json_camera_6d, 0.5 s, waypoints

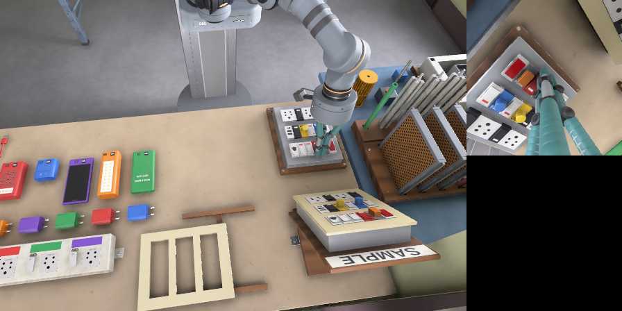R 250 -13 824, 3 68 73, 12 73 -68, 2. Base. Camera 773, 1 -49 -87
{"arm": {"position": [0.250, -0.013, 0.824], "rotation": [0.992, -0.111, 0.057, 0.120, 0.726, -0.677], "gripper": 0.002}, "base": [0.000, 0.000, 0.000]}

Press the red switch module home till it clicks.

{"arm": {"position": [0.226, -0.017, 0.827], "rotation": [0.993, -0.104, 0.064, 0.120, 0.735, -0.668], "gripper": 0.000}, "base": [0.000, 0.000, 0.000]}
